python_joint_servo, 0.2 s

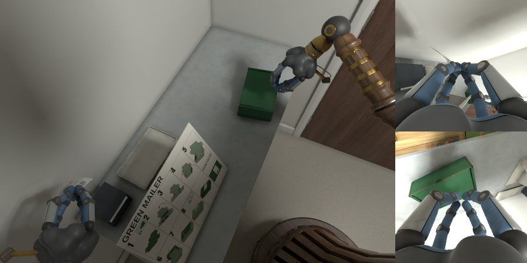R joints 10 10 0 98 24 -95 -66, 675 -223 172, 27 37 -89, 41 79 45, 13, tips 0 -16 179, 17 0 179, 0 16 179, -16 0 179. L joints -70 -50 81 95 122 -33 118, 658 577 356, 90 -37 -22, 30 17 94, 9, tips 0 11 178, 10 -2 180, 2 -17 180, -12 -1 179. Torso joints 608. Base. Camera 293 396 972, 44 -25 -86, -59 -80 -7
right.servo_j([0.167, 0.176, 0.003, 1.719, 0.424, -1.661, -1.156])
right.gripper.move(0.013)
right.move_thumb(0.000, -0.016, 0.179)
right.move_index(0.017, 0.000, 0.179)
right.move_middle(0.000, 0.016, 0.179)
right.move_ring(-0.016, 0.000, 0.179)
left.servo_j([-1.222, -0.876, 1.412, 1.658, 2.134, -0.579, 2.059])
left.gripper.move(0.009)
left.move_thumb(0.000, 0.011, 0.178)
left.move_index(0.010, -0.002, 0.180)
left.move_middle(0.002, -0.017, 0.180)
left.move_ring(-0.012, -0.001, 0.179)
torso.move(0.608)
base.move(0.000, 0.000, 0.000)

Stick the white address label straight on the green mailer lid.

right.servo_j([0.166, 0.178, 0.002, 1.716, 0.422, -1.660, -1.154])
right.move_thumb(0.000, -0.016, 0.178)
right.move_index(0.016, -0.001, 0.178)
right.move_middle(0.000, 0.017, 0.179)
right.move_ring(-0.016, -0.001, 0.179)
left.servo_j([-1.200, -0.908, 1.374, 1.729, 2.114, -0.500, 2.157])
left.gripper.move(0.000)
left.move_thumb(0.000, 0.008, 0.176)
left.move_index(0.005, -0.005, 0.178)
left.move_middle(0.000, -0.011, 0.176)
left.move_ring(-0.007, -0.002, 0.177)
